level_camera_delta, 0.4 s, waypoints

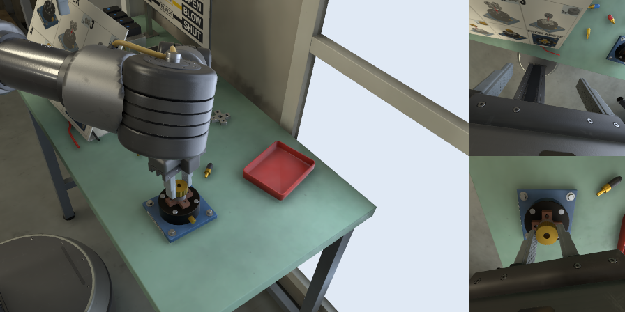R -71 663 585, 0 100 0, 64 0 77, 35. L -352 398 857, 0 100 0, 63 0 -78, 110. Camera 749, 5 70 72, 100 -7 0

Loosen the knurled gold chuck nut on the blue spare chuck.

R500500501500442500515 L500500500
